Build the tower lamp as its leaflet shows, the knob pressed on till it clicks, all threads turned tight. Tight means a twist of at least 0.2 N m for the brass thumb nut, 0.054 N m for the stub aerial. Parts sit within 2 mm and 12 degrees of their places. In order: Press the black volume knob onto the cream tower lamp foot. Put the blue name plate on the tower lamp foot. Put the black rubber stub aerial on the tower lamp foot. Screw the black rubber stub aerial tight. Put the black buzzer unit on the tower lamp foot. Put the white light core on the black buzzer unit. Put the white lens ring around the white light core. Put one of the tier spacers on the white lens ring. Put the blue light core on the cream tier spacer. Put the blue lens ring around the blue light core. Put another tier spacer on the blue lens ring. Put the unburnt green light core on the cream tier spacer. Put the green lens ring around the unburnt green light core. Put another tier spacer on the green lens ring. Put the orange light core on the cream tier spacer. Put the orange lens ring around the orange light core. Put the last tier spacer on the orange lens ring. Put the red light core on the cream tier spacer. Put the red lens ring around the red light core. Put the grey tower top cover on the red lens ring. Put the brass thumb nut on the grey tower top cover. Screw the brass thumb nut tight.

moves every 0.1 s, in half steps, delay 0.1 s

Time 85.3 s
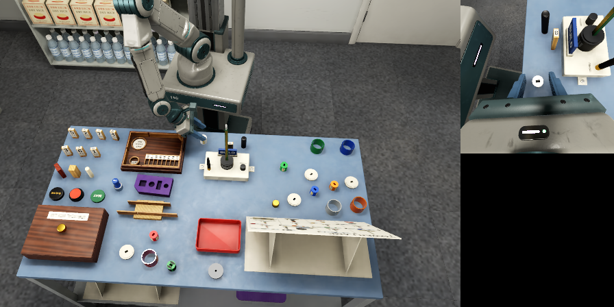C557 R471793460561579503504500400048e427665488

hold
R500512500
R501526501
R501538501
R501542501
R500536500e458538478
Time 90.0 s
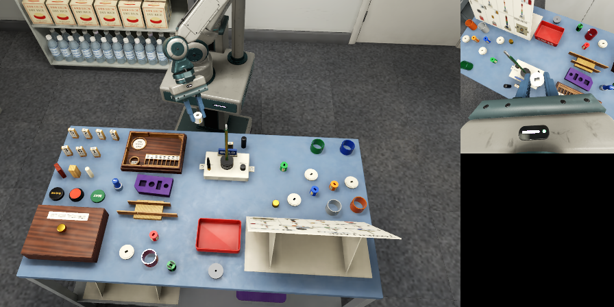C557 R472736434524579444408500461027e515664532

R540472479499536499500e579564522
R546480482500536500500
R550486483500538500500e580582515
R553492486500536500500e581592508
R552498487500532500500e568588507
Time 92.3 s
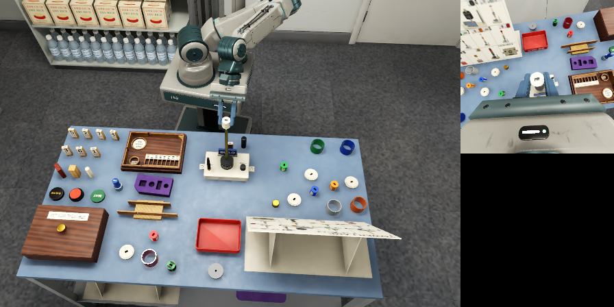C557 R494736427492579439401500513027e546700537

R500542500e507514498
R499558501e510518498
R500574500e508518497
R500590500e499496499
R500596500e498496493
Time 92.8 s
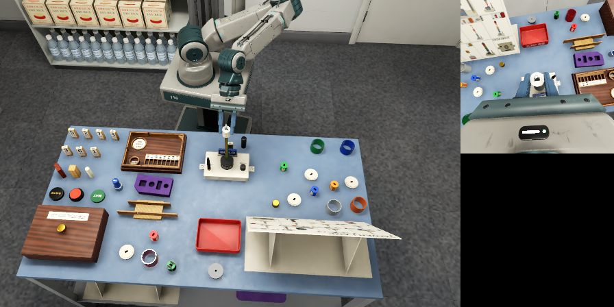C557 R494751427492579439401500513027e547703536

R499598501e509518484
R500600500e510522477
R499594501e507512474
R499586501e510522474
R499572501e509522475
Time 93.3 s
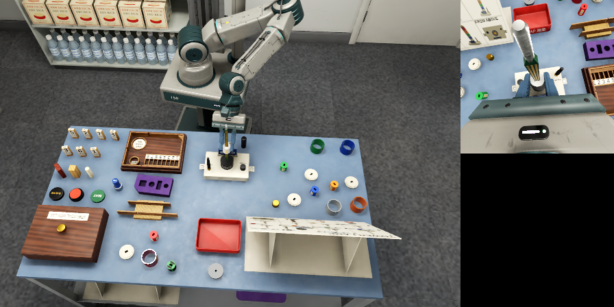C557 R494776427492579439401500513027e549707530

R499558501e505512480
R499536501e502506486
R500524500e505508491
R500512500e500500492
R500506500e497486497
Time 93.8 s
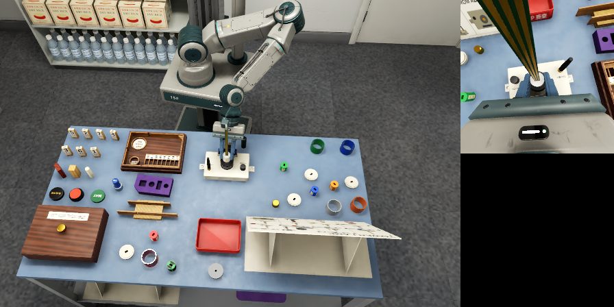C557 R494788427492579439401500513027e550710527

Re496490496
hold
hold
R500504500500500500513
hold
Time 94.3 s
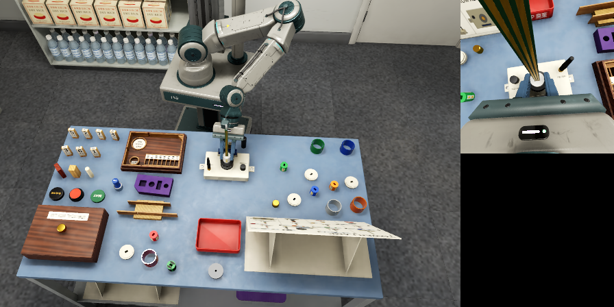C557 R494788427492579439401500513035e550709526

hold
hold
R499492501
R499480501
R502458510
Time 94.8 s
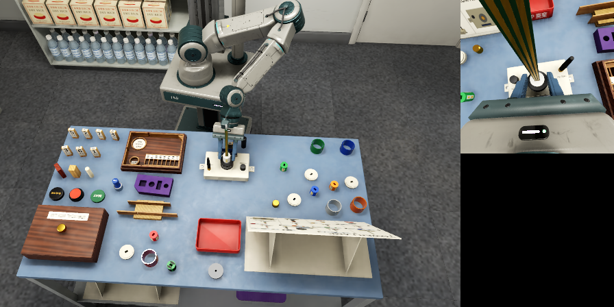C557 R494787427492579439401500513040e549707527

R503436524
R503440527e459418546
R499468516e457424521
Re460436497
Re462444488
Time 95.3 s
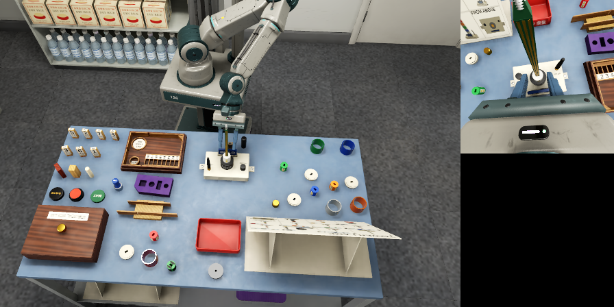C557 R494777431492579439401500513040e540690534

Re461446487
R503498503501500501530e460448491
R515486516501498501500e446438516
R530474529500494500500e423422533
R555482525500488500500e432436525
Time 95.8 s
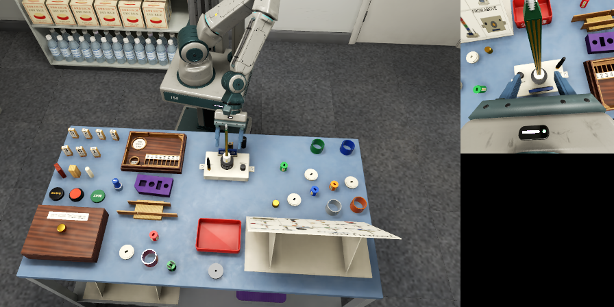C557 R498774434493579439401500511070e526674535

R580502510500484500500e462466506
R602516494500480500500e499498499
R607520488500476500500e518516495
R608520478500474500500e530526487
R609520471500474500500e534530480
